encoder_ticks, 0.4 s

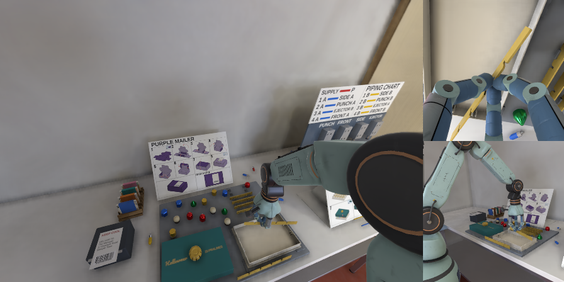R joints -1 15 113 -1 43 0, 420 8 935, 0 0 -100, 100 3 0, 0, tips 0 -9 146, 5 4 146, -6 4 146. Torso joints 246. Base. Camera 64 210 1518, 86 0 -51, 0 -100 0
2034,2222,3330,2041,2536,2050,0,0,-9,146,5,4,146,-6,4,146,246,0,0,2048

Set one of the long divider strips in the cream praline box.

2002,2208,3368,2038,2516,1928,10,0,8,137,-15,-8,131,13,-7,132,246,0,0,2048
